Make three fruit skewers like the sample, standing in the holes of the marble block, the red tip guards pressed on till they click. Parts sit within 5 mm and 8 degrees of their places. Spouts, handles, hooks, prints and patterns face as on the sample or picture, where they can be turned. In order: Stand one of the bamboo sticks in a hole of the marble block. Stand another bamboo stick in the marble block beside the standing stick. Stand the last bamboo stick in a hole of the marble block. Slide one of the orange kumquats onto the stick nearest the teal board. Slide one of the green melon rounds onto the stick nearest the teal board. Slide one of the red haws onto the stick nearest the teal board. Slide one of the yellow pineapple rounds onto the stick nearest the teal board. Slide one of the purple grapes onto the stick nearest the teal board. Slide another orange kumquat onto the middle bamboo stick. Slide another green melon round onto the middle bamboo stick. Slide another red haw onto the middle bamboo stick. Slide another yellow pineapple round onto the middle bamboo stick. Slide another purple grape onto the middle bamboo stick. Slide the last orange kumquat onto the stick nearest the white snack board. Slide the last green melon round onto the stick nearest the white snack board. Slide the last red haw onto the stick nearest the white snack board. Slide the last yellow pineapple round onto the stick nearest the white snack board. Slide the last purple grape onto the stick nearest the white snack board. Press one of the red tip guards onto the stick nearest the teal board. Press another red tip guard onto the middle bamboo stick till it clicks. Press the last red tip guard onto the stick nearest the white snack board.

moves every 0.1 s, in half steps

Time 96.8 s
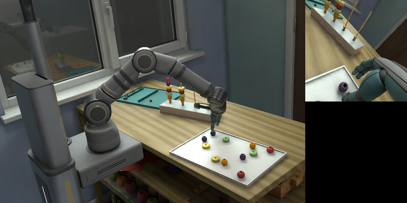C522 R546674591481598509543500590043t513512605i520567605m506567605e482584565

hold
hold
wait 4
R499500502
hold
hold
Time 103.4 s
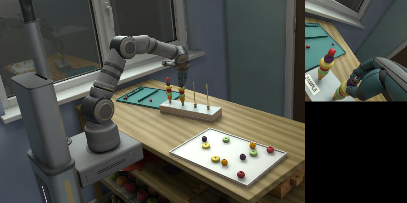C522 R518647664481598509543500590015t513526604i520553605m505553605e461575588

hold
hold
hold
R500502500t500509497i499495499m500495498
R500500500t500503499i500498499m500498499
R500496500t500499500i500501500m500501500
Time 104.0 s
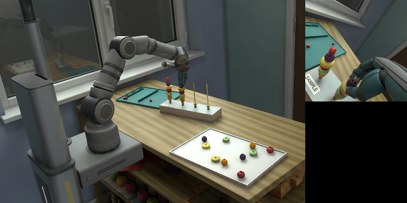C522 R518647664481598509543500590016t513525604i520553605m505553605e461575589

R503492499t500499500i500502500
R506480497t500499500i500502500m500502500
R511466492t500498500i500503500m500502500
R518454476t500494500i500506500m500506500
R525446456t500489500i500511500m500511500
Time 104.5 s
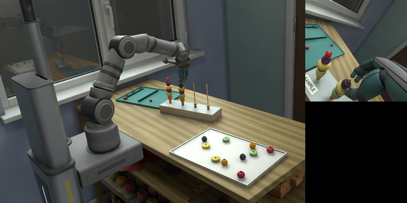C522 R520642662481598509543500591026t513520604i520559605m505558605e461575588

R530448430500504500500i500509500
R535450409499506502500
R540458392501510503500
R544466380501510503500
R547482372503510504500
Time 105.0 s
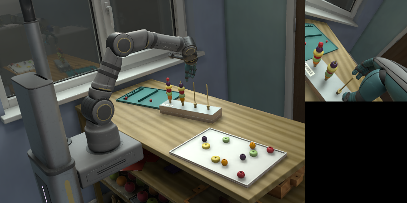C522 R528632641481598510548500588041t513512604i520566605m505566605e459570579

R549496369501510503500
R546512370501510503500
R544522369501510503500
R541530369501510503500
R537534369503512504500
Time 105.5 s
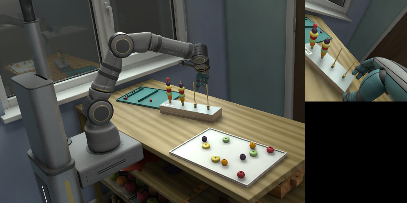C522 R538636613480597513554500584041t513512604i520566605m505567605e461569571

R533540372501512503500
R530542370502512501500
R527546371502510501500
R522548370501510503500
R517550372501510503500
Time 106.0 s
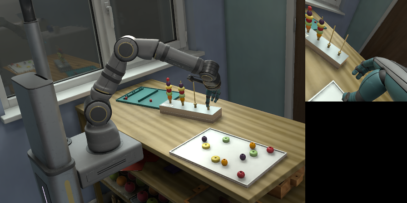C522 R544645586479596516561500579041t513512604i520566605m505567605e467571564

R514552373501510503500e536524470
R511552371501510503500e537528466
R511552371501512503500e539532463
R506552370501512503500e537536454
R505552372502512501500e537540450
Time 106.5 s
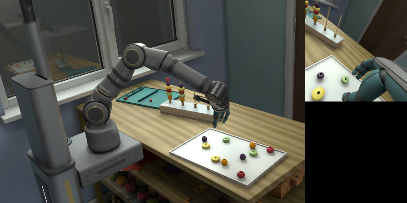C522 R546656558479596519567500574041t513512604i520566605m505567605e475577556

R504554371502510501500
R504554374502510501500
R504558383501510503500
R502558398501510503500
R500556427501508503500
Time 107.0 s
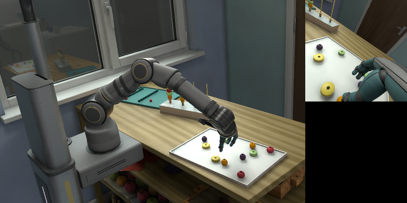C522 R547668533479595522572500569041t513512604i520566605m505567605e483588544

R498550455500506500500
R499532481500504500500
R499516493
hold
hold
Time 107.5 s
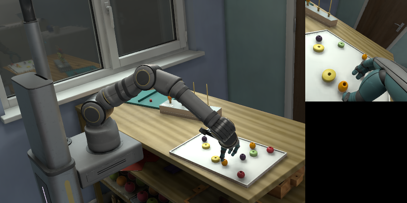C522 R547674528479595523574500567041t513512604i520566605m505567605e485593540

hold
R501498503
hold
R500498504
R500498504
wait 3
R495518504t500506500i500495500m500495500
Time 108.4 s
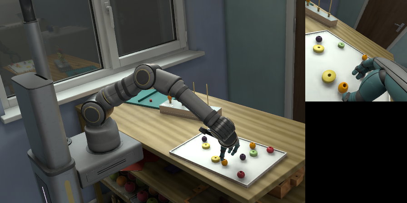C522 R547674529479595523574500567041t513512604i520566605m505567605e484593540

R492534509
R490542510m500495500
R492534509t500504500i500496500m500495500
R494524506t500504500i500496500m500495500
R497514505m500495500
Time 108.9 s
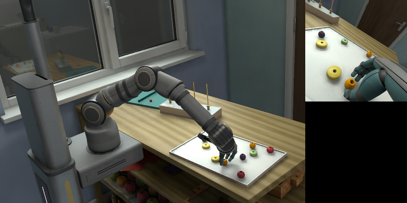C522 R545680530479595523574500567029t513519604i520561605m505560605e485594540

Rt500504500i500496500m500495500
Rt500504500i500496500m500495500
Rt500504500m500495500
Rt500502500i500496500m500497500
Rt500499500m500501500
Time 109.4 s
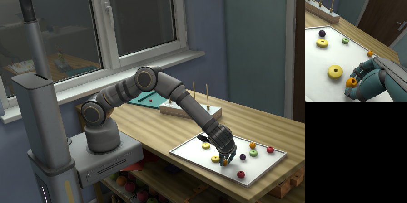C522 R545681531479595523574500567019t513522605i521555605m505553606e486595540

hold
Rt500507499i499500500m500497499
R500498500t501513497i499498499m500494498
R500484500t501510497i499499499
R500470504t501509498i499496499
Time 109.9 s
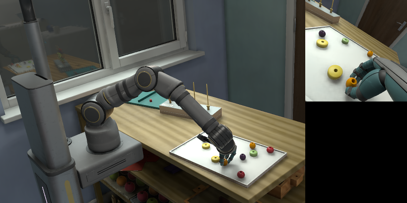C522 R545681531479595523574500567017t513525604i520555605m505553605e485594540

R499454522
R501446544t500509498i499495499m500494498
R502442570
R505444590
R506444607t500511497e474450559
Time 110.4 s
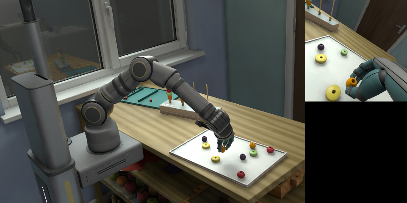C522 R545670541479595523574500567016t513524604i520554605m505553605e481585546

R509444615t500512497i500495499m500494498
R508444620t501513496
R507446621i499494498m500493497
R505446622
R502446623
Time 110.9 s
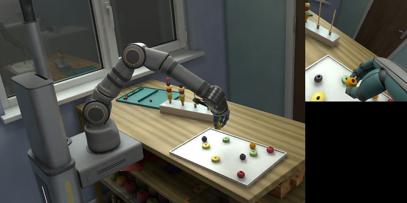C522 R547658566479595523574500567016t513525604i520554605m506553605e474576558

R500446622
R499446621
R493446622
R490448623
R486450623
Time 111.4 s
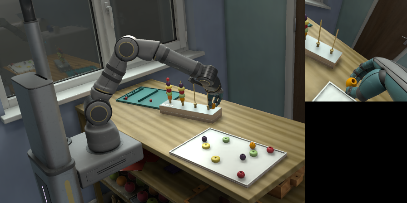C522 R545647592479595523574500567016t513525604i520554605m506552605e467571566

R484452622
R481454623
R477456622
R474460623
R472464624
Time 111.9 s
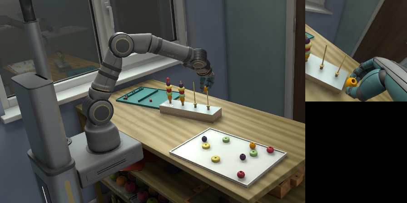C522 R541637618479595522574500567016t513525604i520554605m506552605e461568572

R471472626
R469482625
R472492620
R474500607
R480510585
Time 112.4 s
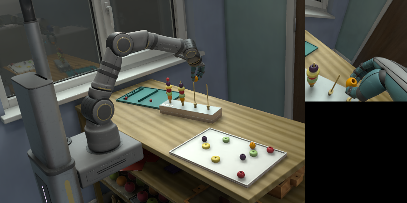C522 R534634644479595522574500567016t513525604i520554605m506552605e459570580

R487516559
R495514534
hold
hold
hold
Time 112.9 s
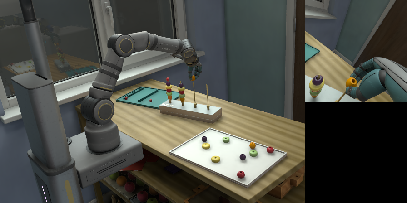C522 R533636653479595523574500567016t513525604i520554605m506552605e460572584

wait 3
R500500496
hold
R500500496
Ri500495499m499493497
hold
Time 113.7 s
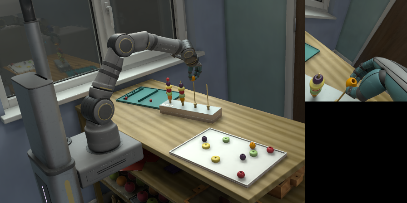C522 R533636652479595523574500567016t513525604i520554605m506552605e460572583

hold
R503502499
R503506499
R503512499
R503514499
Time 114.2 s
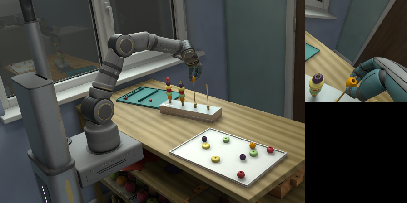C522 R533637652479595523574500567015t513525604i521554605m505552605e460572583

R503518499
R503526499
R501548498e508510511
R501572498
R501592498
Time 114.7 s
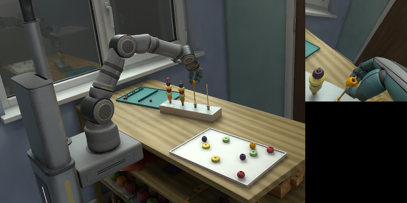C522 R533644652479595523574500567015t513525604i521554605m505552605e462573585

R500598500
R501602498
R500598500
R500580500
R500554500
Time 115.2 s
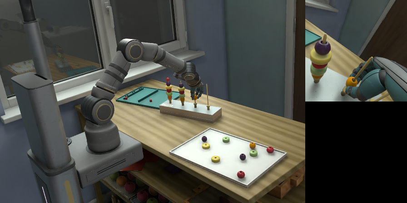C522 R533663652479595523574500567015t514525604i521554605m505552605e468579586

R498530499
hold
hold
hold
R500502500t500509498i499495499m500496499
R500500500t500503499i500498499m500498499
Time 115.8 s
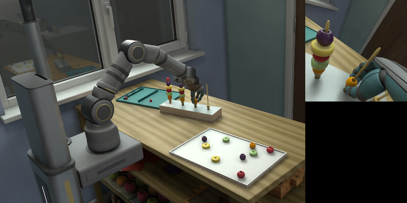C522 R533666652479595523574500567016t513525604i521554605m505552605e470580586

R500498500t500499500i500501500m500501500
R500494500t500499500i500502500m500501500
R501480498t500499500i500502500m500502500
R503462499t500498500i500503500m500502500
R504440497t500494500i500505500m500507500
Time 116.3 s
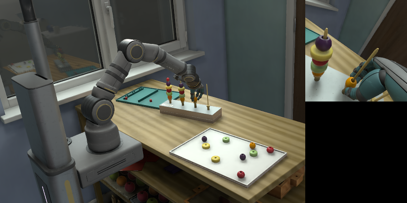C522 R533662652479595523574500567021t513522604i521557605m505555605e468579586

R504422497t500489500i499510500m500512500
R502406497t500488500i499511500m500514500
R502392497
R501378494t499495500
R506372485i500502500
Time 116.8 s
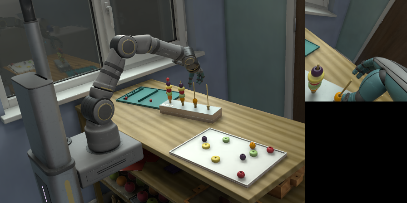C522 R534641651479595523574500567047t513510604i520569605m505570605e462573584

R513384457
R524410424
R532458394
R537502381
R538542375
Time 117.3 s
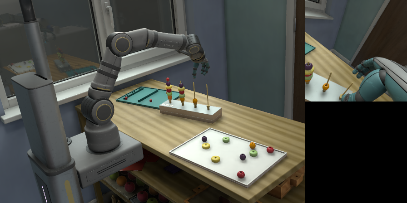C522 R539628633479595523574500567048t513509605i520570605m505570605e459569577

R539560377
R537570381
R535574384e536518481
R534578386
R536580387
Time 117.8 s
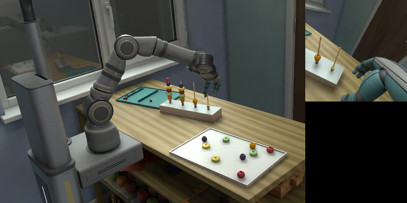C522 R547643608479595523574500567048t512509605i520570605m505570605e466571571

R535580389
R535582389
R534582391
R533584392
R528584401
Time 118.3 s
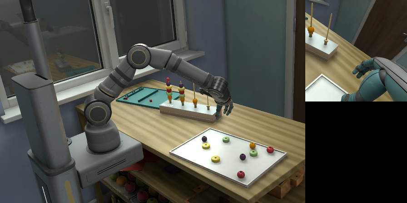C522 R555661584479595523574500567048t512509605i520570605m505570605e478580564

R524584413
R514574439
R507562463
R502538485
hold
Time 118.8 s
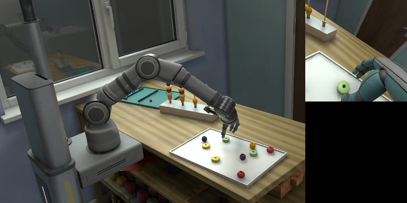C522 R557675574479595523574500567048t512509605i520570605m505570605e485589559

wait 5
R501498503
hold
hold
hold
R494516503t500503500i500497500m500497500
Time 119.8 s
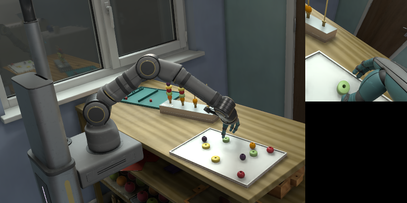C522 R557675574479595523574500567048t512509605i520570605m505570605e485589559

R489532508t500506500i500495500m500495500
R488542509i500495500
R493536508t500505500i500495500m500495500
R497522505t500504500i500495500m500495500
R498512503t500504500i500495500m500495500
